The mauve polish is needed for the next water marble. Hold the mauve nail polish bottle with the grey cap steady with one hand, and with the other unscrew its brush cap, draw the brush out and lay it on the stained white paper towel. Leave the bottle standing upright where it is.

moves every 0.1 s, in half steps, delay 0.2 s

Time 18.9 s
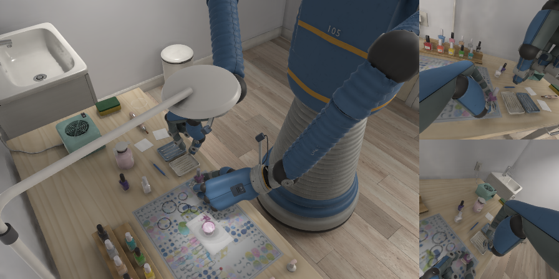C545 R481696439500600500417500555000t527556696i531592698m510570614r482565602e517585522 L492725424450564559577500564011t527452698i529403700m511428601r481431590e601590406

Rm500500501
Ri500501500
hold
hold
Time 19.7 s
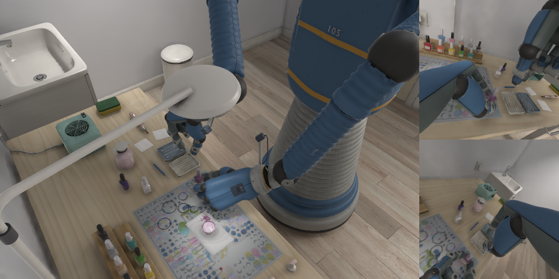C545 R481696439500600500417500555010t526549698i530600700m510570620r482564607e517585522 L492725424450564559577500564011t527452698i529403700m511428601r481431590e601590406

hold
hold
hold
hold
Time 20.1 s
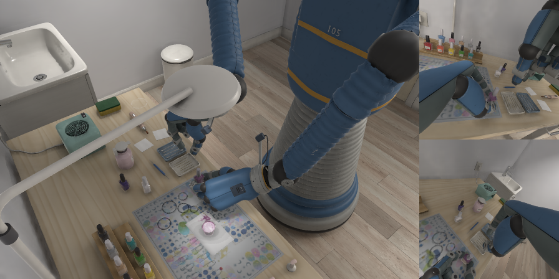C545 R481696439500600500417500555010t526549698i530600700m510570620r482564607e517585522 L492725424450564559577500564011t527452698i529403700m511428601r481431590e601590406

hold
hold
hold
hold
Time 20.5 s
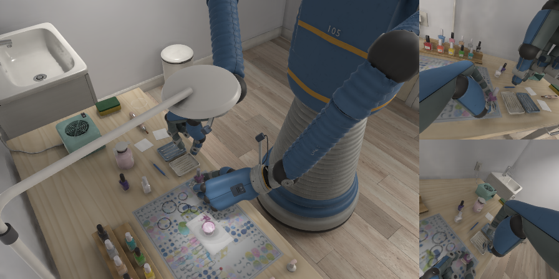C545 R481696439500600500417500555010t526549698i530600700m510570620r482564607e517585522 L492725424450564559577500564011t527452698i529403700m511428601r481431590e601590406

R507500498
R513504490
R525512473
R533518459
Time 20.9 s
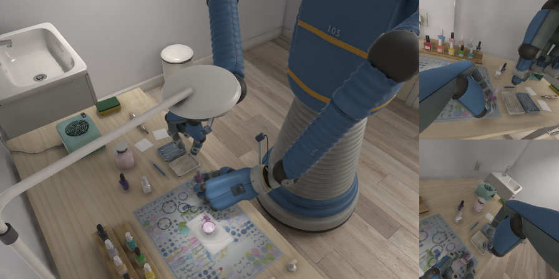C545 R481697438500600500417500555010t526549698i530600700m510570620r482564607e517585522 L492725424450564559577500564011t527452698i529403700m511428601r481431590e601590406

R537532453
R537542453
R531552465
R521552478 Lt501487497
